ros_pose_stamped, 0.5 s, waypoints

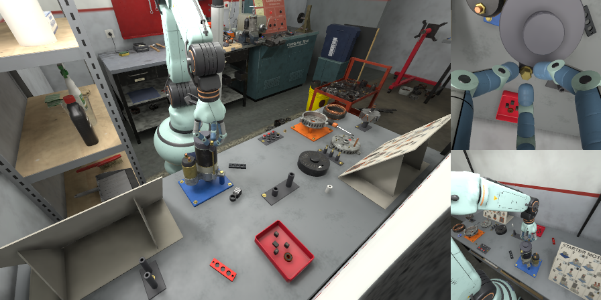R 339 -56 259, 0 0 -100, 20 98 0, 19, tips 0 -17 147, 15 9 147, -15 9 147. Base. Camera 802 -302 658, -64 41 -65, 55 84 -1
pose: {position: {x: 0.3386, y: -0.0556, z: 0.2592}, orientation: {x: -0.099, y: -0.995, z: -0.001, w: 0.001}}
gripper: {position: 0.0186}
thumb: {thumb_x: 0.0000, thumb_y: -0.0170, thumb_z: 0.1466}
index: {index_x: 0.0152, index_y: 0.0089, index_z: 0.1466}
middle: {middle_x: -0.0149, middle_y: 0.0087, middle_z: 0.1468}
base: {forward: 0.0000, left: 0.0000, turn_left: 0.000}

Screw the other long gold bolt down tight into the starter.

pose: {position: {x: 0.3386, y: -0.0556, z: 0.2572}, orientation: {x: 0.260, y: -0.966, z: -0.001, w: -0.001}}
thumb: {thumb_x: 0.0000, thumb_y: -0.0162, thumb_z: 0.1465}
index: {index_x: 0.0144, index_y: 0.0087, index_z: 0.1472}
middle: {middle_x: -0.0150, middle_y: 0.0083, middle_z: 0.1462}
